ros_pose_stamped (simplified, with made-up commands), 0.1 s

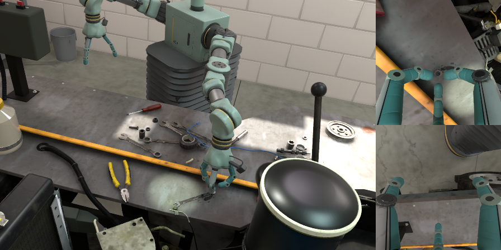R 507 -106 122, 0 0 -100, 0 100 0, 142, tips 0 -82 147, 71 41 147, -71 41 147. L 549 704 4, 18 17 -97, 85 48 24, 24, tips 0 20 132, 17 -10 133, -17 -10 133. Camera 1146 1161 796, -56 -57 -60, -75 65 9
right_pose: {position: {x: 0.5073, y: -0.1056, z: 0.1218}, orientation: {x: -0.001, y: -1.000, z: 0.001, w: 0.001}}
right_gripper: {position: 0.1421}
right_thumb: {thumb_x: 0.0000, thumb_y: -0.0818, thumb_z: 0.1467}
right_index: {index_x: 0.0707, index_y: 0.0408, index_z: 0.1467}
right_middle: {middle_x: -0.0707, middle_y: 0.0408, middle_z: 0.1467}
left_pose: {position: {x: 0.5489, y: 0.7041, z: 0.0035}, orientation: {x: 0.497, y: 0.859, z: 0.118, w: 0.037}}
left_gripper: {position: 0.0235}
left_thumb: {thumb_x: 0.0000, thumb_y: 0.0198, thumb_z: 0.1322}
left_index: {index_x: 0.0170, index_y: -0.0099, index_z: 0.1327}
left_middle: {middle_x: -0.0171, middle_y: -0.0099, middle_z: 0.1326}

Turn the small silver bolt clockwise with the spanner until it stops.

right_pose: {position: {x: 0.5074, y: -0.1057, z: 0.1218}, orientation: {x: -0.001, y: -1.000, z: 0.001, w: 0.001}}
left_pose: {position: {x: 0.5500, y: 0.7038, z: -0.0065}, orientation: {x: 0.497, y: 0.859, z: 0.117, w: 0.037}}
left_gripper: {position: 0.0241}
left_thumb: {thumb_x: 0.0000, thumb_y: 0.0200, thumb_z: 0.1323}
left_index: {index_x: 0.0178, index_y: -0.0101, index_z: 0.1324}
left_middle: {middle_x: -0.0176, middle_y: -0.0104, middle_z: 0.1329}
